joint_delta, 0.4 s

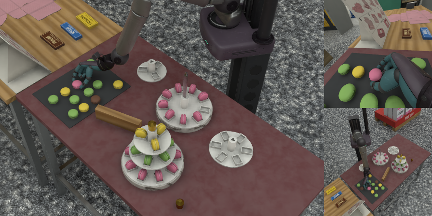R joints -8 68 -3 88 33 -33 46, 718 29 23, 61 36 -71, 50 -86 0, 26, tips 15 18 125, 15 75 125, 7 43 74, -10 40 66, -21 39 60. Torso joints 752. Base. Camera 665 1454 1439, -15 -64 -75, -98 22 1

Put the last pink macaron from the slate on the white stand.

R499495499503502502499483t500505499i500494500m500500500r500500500l500500499 B500500500
